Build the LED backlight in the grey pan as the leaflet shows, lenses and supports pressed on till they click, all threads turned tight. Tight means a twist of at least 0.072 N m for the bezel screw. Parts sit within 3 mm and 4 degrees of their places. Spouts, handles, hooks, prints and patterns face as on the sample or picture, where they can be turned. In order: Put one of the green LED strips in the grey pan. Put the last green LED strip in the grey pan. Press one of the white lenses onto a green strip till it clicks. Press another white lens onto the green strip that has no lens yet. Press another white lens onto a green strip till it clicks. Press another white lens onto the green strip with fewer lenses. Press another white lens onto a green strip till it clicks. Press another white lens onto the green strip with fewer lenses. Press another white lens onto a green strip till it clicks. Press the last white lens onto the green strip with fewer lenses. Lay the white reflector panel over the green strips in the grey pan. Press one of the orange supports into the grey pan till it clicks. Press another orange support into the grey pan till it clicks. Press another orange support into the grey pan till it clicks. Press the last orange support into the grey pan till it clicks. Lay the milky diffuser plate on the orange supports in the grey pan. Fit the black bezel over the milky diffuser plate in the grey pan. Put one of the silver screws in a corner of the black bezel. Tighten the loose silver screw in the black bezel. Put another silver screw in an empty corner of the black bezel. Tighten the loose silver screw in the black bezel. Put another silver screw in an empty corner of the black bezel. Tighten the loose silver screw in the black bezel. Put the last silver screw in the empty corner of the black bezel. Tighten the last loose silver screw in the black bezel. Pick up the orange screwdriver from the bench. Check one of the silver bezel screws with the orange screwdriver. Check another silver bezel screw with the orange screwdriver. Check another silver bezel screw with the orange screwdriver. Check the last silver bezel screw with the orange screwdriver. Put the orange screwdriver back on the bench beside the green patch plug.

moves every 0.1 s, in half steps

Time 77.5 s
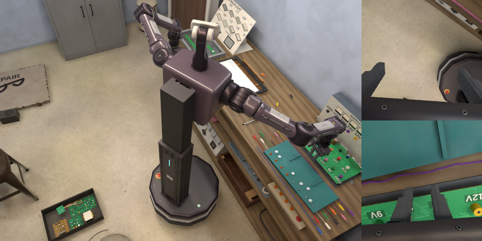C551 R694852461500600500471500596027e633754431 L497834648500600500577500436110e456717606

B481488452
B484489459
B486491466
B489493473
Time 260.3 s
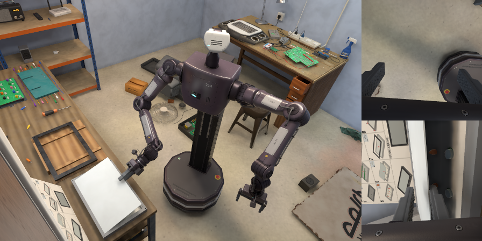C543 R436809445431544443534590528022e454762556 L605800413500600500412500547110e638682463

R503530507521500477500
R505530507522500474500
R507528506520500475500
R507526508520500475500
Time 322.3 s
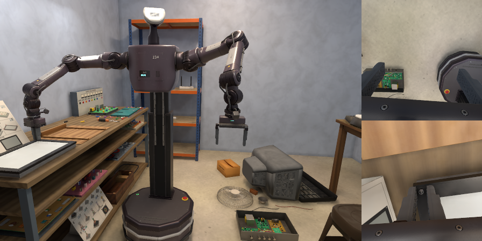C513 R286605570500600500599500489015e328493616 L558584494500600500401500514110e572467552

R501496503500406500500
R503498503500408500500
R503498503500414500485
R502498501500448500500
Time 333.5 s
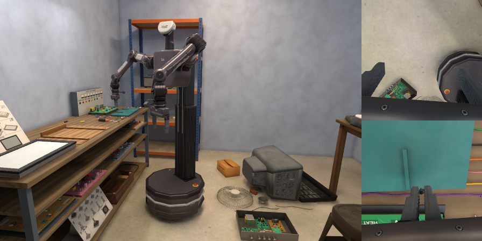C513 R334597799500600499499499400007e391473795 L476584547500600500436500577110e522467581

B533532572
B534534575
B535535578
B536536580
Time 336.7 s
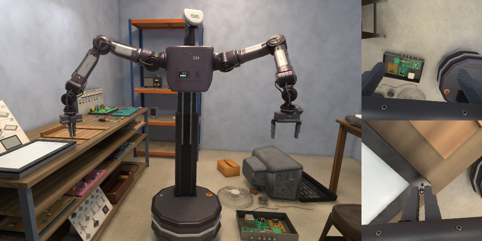C513 R344598562500600500566500575007e386468590 L631584523500600500400500494110e634467582

R501498503498392499500
R501498503498392499500e512494462
R501498503500392500500
R502498501499394502500
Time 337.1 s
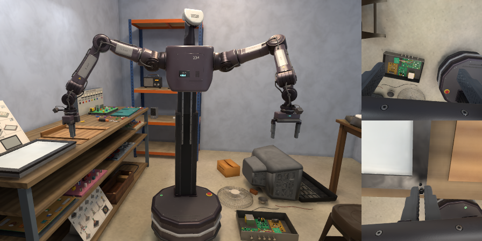C513 R344598563500600500489500599007e389467582 L631584523500600500400500494110e634467582

R500498500497394501500
R499498502498392499500e515506461
R499496502500392500500
R501498503500400500500
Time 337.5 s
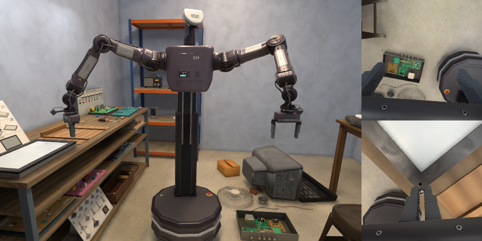C513 R344598562500600500420500561007e392468574 L631584523500600500400500494110e634467582

R503498503500440500500
R501498503500480500500
hold
hold
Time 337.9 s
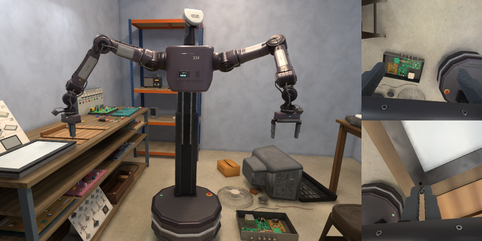C513 R344598563500600500411500545007e393468571 L631584523500600500400500494110e634467582

R502510501e491506514
R504522500e486512520
R504520501
R501512503
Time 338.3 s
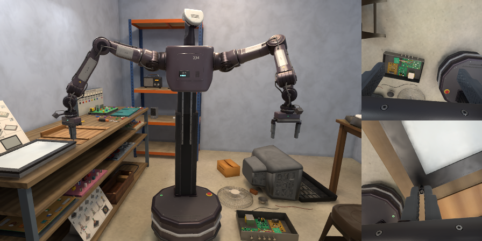C513 R344602562500600500411500546007e391470574 L631584523500600500400500494110e634467582

R499508502
R502508501e494506511
R501506503e492504514
R501504503e494504511
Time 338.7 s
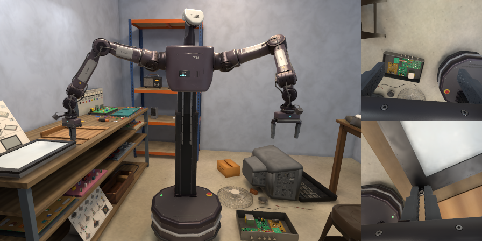C513 R344604562500600500411500546007e390472576 L631584523500600500400500494110e634467582

R501504503
R502504501
hold
R501500503
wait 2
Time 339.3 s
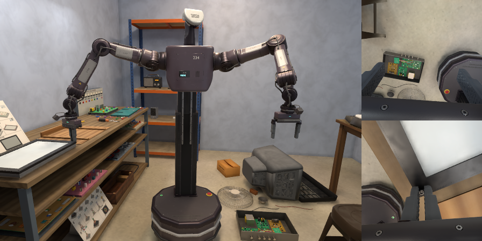C513 R344605562500600500411500546007e389472577 L631584523500600500400500494110e634467581

R501500503500542500500
R501500503500586500500
R501500503500600500500
R501500503500602500500
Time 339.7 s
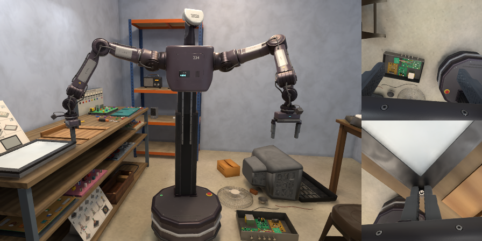C513 R344605562500600500444500583007e387472582 L631584523500600500400500494110e634467581

R501500503500604500500
R501500503500602500500e491510524
R502500501500602500500
R502500501500602500500
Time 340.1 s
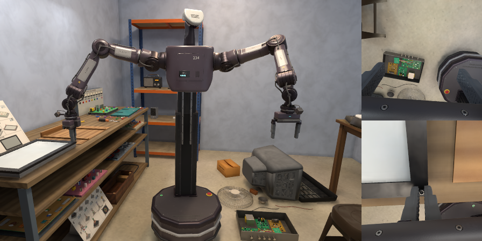C513 R344605562500600500519500598007e385474589 L631584523500600500400500494110e634467582

R502500501500602500500
R501500503500602500500
R501500503500602500500
R501500503500602500500
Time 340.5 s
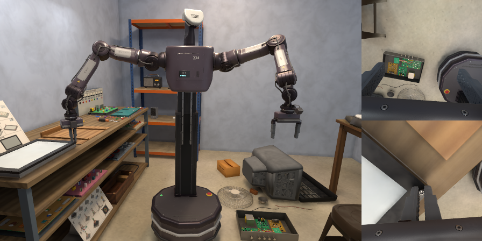C513 R344605562500600500582500557007e383476594 L631584523500600500400500494110e634467582

R502500501500602500500
R500500500500602500500
R500500500500602500500
R500500500500594500500
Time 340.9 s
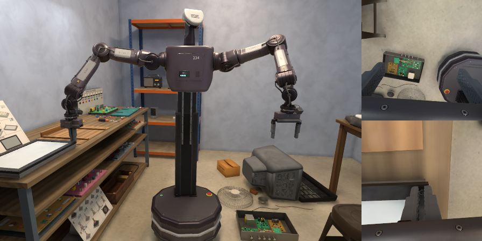C513 R344605562500600500598500482007e383478598 L631584523500600500400500494110e634467581

R499500502500558500500
hold
hold
R502500501497500501500
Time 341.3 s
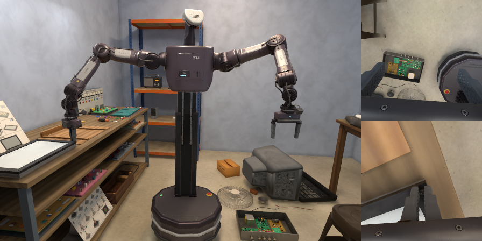C513 R344605562500600501591500458007e382479598 L631584523500600500400500494110e634467581

hold
hold
R500500500500498500510
R501500503500488500507
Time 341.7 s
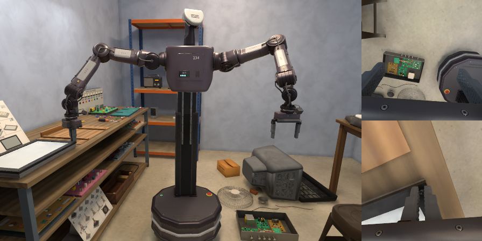C513 R344605562500600500590500457007e382479598 L631584523500600500400500494110e634467581

R501500503500452500500
R501500503500412500500e502494488
R499498502500396500500
R501498503500394500500
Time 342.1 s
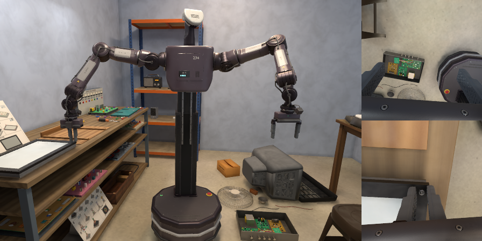C513 R344605562500600500599500512014e383477596 L631584523500600500400500494110e634467581

R501498503498392499500
R501498503500392500500e505490481
R501498503499392502500
R501500503500392500500
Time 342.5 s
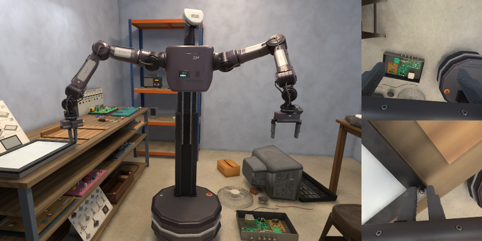C513 R344605563500600500559500581014e384475592 L631584523500600500400500494110e634467581

R501498503500392500500
R501498503498394499500e509490469
R501498503498394499500
R501498503500392500500
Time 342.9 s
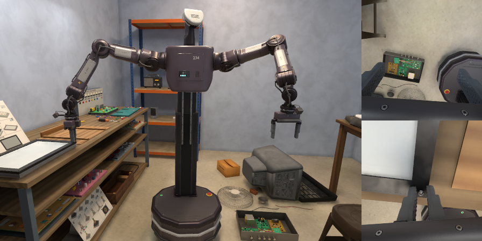C513 R344605563501600500482500598014e386474586 L631584523500600500400500494110e634467582

R502498501499392502500
R502498501498394499500
R499498502500394500500e516500459
R499498502500392500500
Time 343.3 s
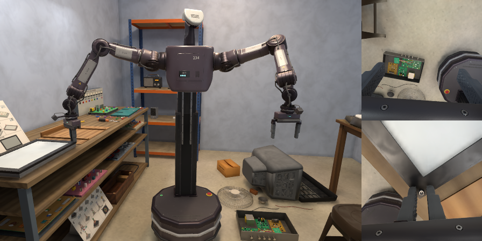C513 R344605563500600500416500553014e388473579 L631584523500600500400500494110e634467582

R501498503498392499500e506502485
R501498503498394499500e499500504
R501498503500394500500e499500502
R502498501500392500500e500500500
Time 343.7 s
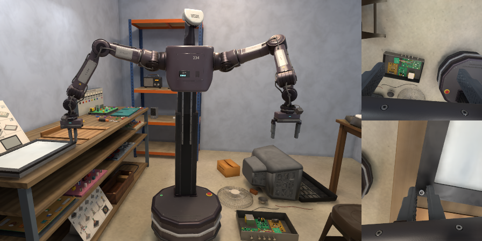C513 R344605563500600500403500475014e389473577 L631584523500600500400500494110e634467582

R502498501498392499500e500500500
R501498503498392499500e500502500
R499498502499392502500e501502498
R500498500499400502486e503502493
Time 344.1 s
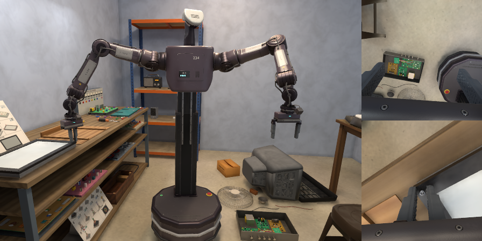C513 R344605562500600500453500412014e389473577 L631584523500600500400500494110e634467582

R501498503500440500500
R501498503500488500500
R501498503500544500500
R501498503500588500500
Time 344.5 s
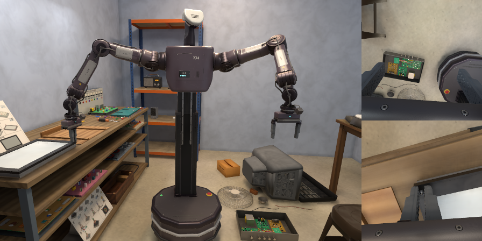C513 R344605562500600500464500407008e389473577 L631584523500600500400500494110e634467582

R501498503500606500500
R501498503500608500500
R501498503500608500500
R501498503500606500500
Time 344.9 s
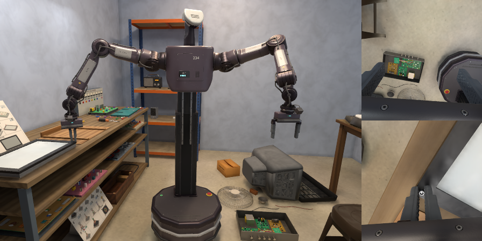C513 R344605562500600500407500463008e386473585 L631584523500600500400500494110e634467582

R501498503500606500500
R501498503500608500500
R501498503500608500500
R501498503500608500500
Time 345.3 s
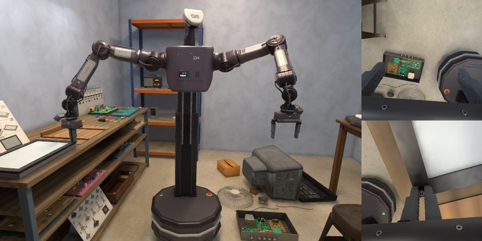C513 R344605562501600500409500542008e384476592 L631584523500600500400500494110e634467582

R501498503500608500500
R501498503500608500500
R501498503502606501500
R501498503502608501500
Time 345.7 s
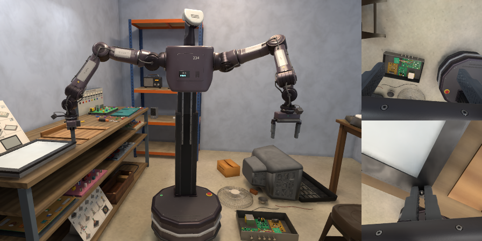C513 R344605562501600500469500595008e383478596 L631584523500600500400500494110e634467582

R501498503500608500500
R501498503500608500500
R501498503500608500500
R501498503500608500500
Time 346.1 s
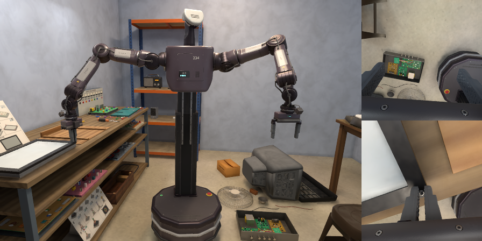C513 R344605562501600500549500587008e382479599 L631584523500600500400500494110e634467582

R501498503502606501500
R501498503502606501500
R501498503500608500500
R501498503500608500500
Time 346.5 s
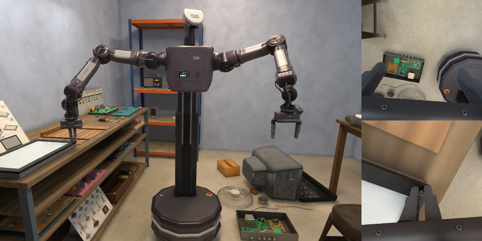C513 R344605562500600500597500524008e382481600 L631584523500600500400500494110e634467582

R501498503500608500500
R501498503500600500500
R501498503500562500500
R501498503500522500500
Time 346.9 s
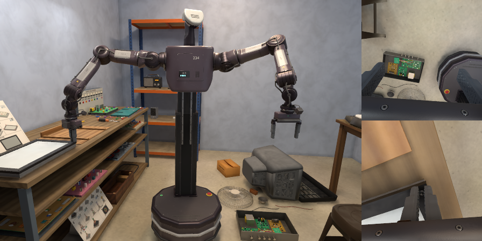C513 R344605562500600500591500458008e382481601 L631584523500600500400500494110e634467582

hold
hold
R501498503500498500510
R501498503500490500507
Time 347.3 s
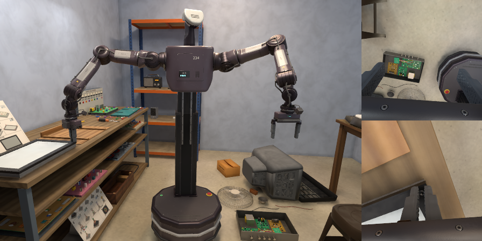C513 R344605562500600500590499457008e382481601 L631584523500600500400500494110e634467582

R501498503500454500500
R501498503499414502500
R501498503499394502500
R502498501500392500500
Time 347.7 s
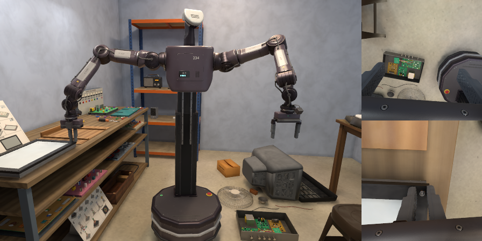C513 R344605563500600500599500511015e382481600 L631584523500600500400500494110e634467582

R501498503500392500500
R501498503500392500500
R502498501500392500500
R501498503500392500500
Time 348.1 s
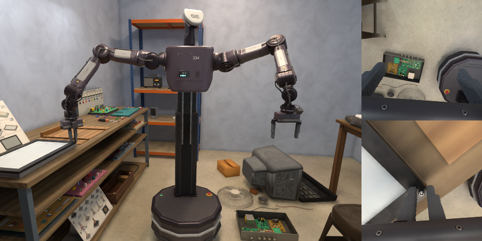C513 R344605563500600500560500580015e382480599 L631584523500600500400500494110e634467582

R501498503498392499500
R501498503498392499500
R501498503499392502500
R501498503499392502500
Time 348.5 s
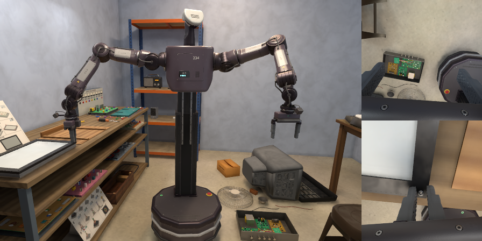C513 R344605563500600500482500598015e383478597 L631584523500600500400500494110e634467582

R502498501500394500500e505488481
R502498501500392500500
R501498503500392500500
R501498503498392499500
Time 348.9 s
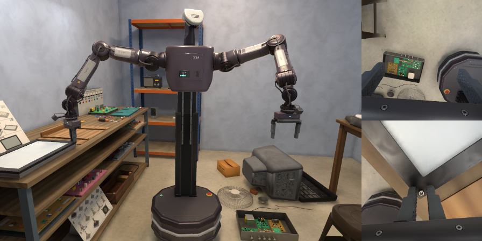C513 R344605563500600500416500554015e384476592 L631584523500600500400500494110e634467581

R501498503498394499500
R501498503500392500500
R501498503500392500500
R502496501500394500500
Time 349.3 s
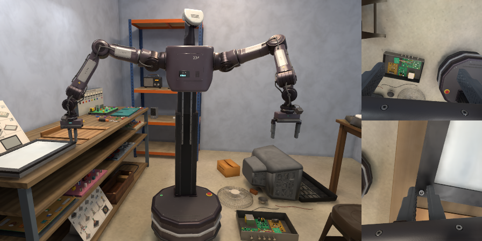C513 R344605563500600500401500485015e385474587 L631584523500600500400500494110e634467581

R501498503500394500500
R501498503498392499500
R499498502498392499500
R501498503500400500485
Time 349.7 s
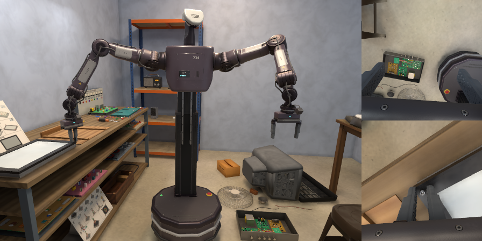C513 R344605563500600500452500412015e388473580 L631584523500600500400500494110e634467582

R502498501500440500500
R502496501500488500500
R500496504500544500500
R500498504500588500500
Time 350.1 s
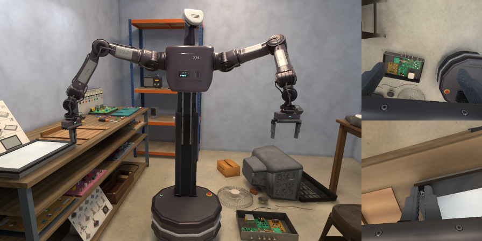C513 R344606562500600500464500407008e388473578 L631584522500600500400500494110e634467582

R500498504500606500500
R500496504499608502500
R500496504500608500500
R500496504500608500500
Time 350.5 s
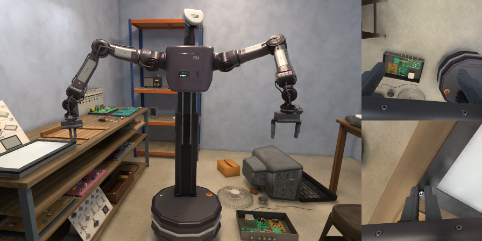C513 R344606562500600500407500462008e385474586 L631584523500600500400500494110e634467582

R500496504502608501500
R500496504502608501500
R500496504500608500500
R500496504500608500500
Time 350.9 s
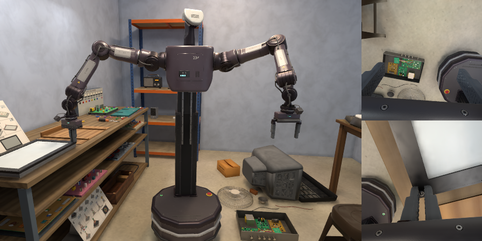C513 R344606562500600500409501543008e384476593 L631584523500600500400500494110e634467582

R500496504502606501500
R501496503502608501500
R501496503500608500500
R501496503500606500500
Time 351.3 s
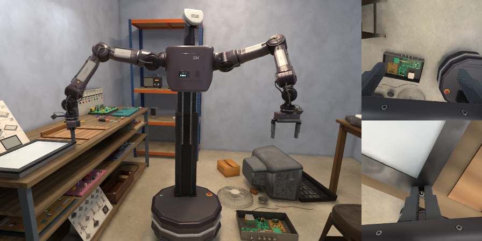C513 R344606562500600500469500595008e383478596 L631584523500600500400500494110e634467582

R501496503500608500500
R501496503500608500500
R501496503500608500500
R501496503500608500500
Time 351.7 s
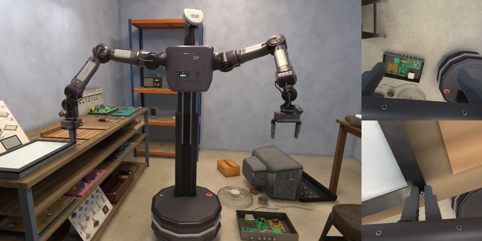C513 R344606562500600500549500587008e382479599 L631584523500600500400500494110e634467582

R501496503500608500500
R501496503500608500500
R501496503500608500500
R501496503500608500500
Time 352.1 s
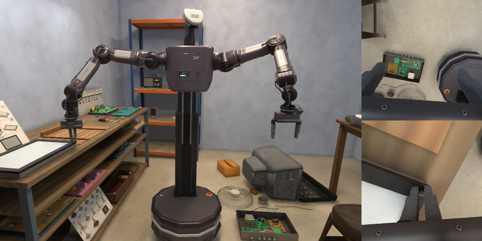C513 R344606563500600500597500524008e382481600 L631584523500600500400500494110e634467582

R501496503500608500500
R501496503500600500500
R501496503500562500500
R501496503500522500500
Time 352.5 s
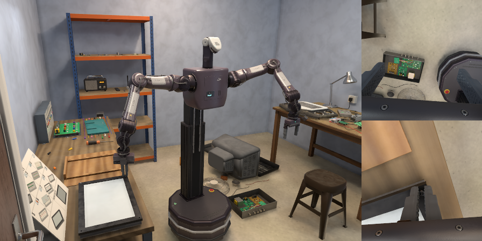C517 R421680575500600500600500508008e435556627 L691658680500600500416500446110e664541733

hold
hold
hold
R500496503500498500510
R500496503500490500507
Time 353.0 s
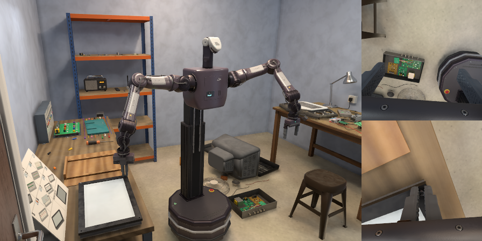C517 R421680575500600500600500507008e435556627 L691658680500600500416500446110e664541733

R500496503500452500500
R500496503500412500500
R500498503500396500500
R503500503499392498500
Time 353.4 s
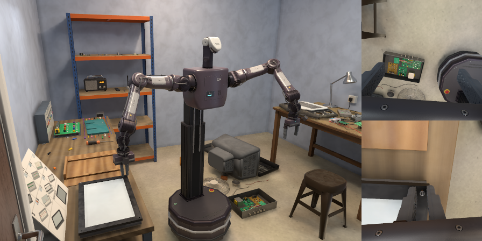C517 R420680575500600500582500558015e435555626 L691658680500600500416500446110e664541733

R503498503499392498500
R501498502500392500500
R500498503500392500500
R500498503500392500500
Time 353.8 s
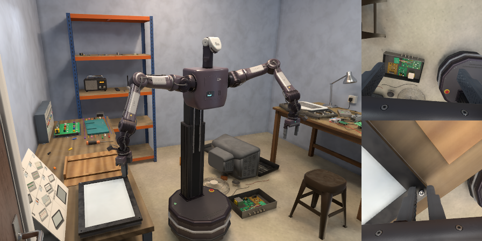C517 R421680575500600500513500599015e436554625 L691658680500600500416500446110e664541733

R500498503498392501500
R501498502499394498500
R500498503500392500500
R498498501498392501500e511490488
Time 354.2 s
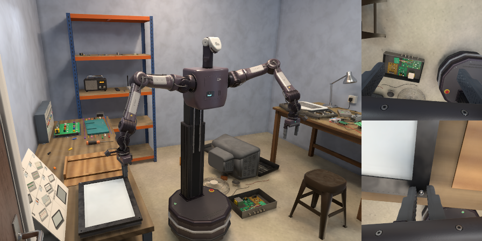C517 R421680575500600500436500577015e437553623 L691658680500600500416500446110e664541733

R500498503500392500500
R500498503500392500500
R500498503499394498500
R501498502499394498500
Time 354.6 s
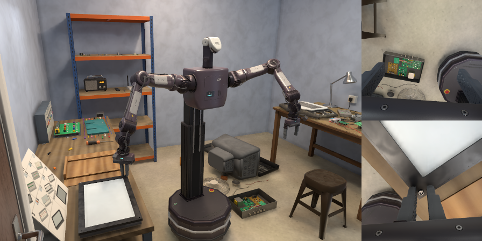C517 R420680575500600500400500506015e440550621 L691658680500600500416500446110e664541733

R501498502500392500500
R500496503500392500500
R500498503499392498500e525490477
R500498503499392498500
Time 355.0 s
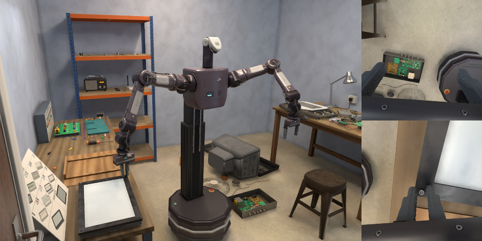C517 R421680575500600500428500431015e444548616 L691658680500600500416500446110e664541733

R500498503500392500500
R501498502500394500500
R500498503500394500500
R500498503499400498485
